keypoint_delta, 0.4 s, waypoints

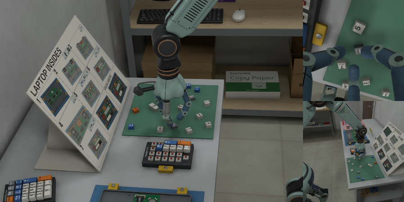R -17 909 1158, 0 100 -2, 28 2 96, 27, tips 0 -22 146, 18 10 147, -18 11 146. Base. Camera 960, -5 59 81, 100 8 0

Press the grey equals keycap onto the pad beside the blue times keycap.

R503518508500502509503500498t500501500i500500500m500499500 B500500500
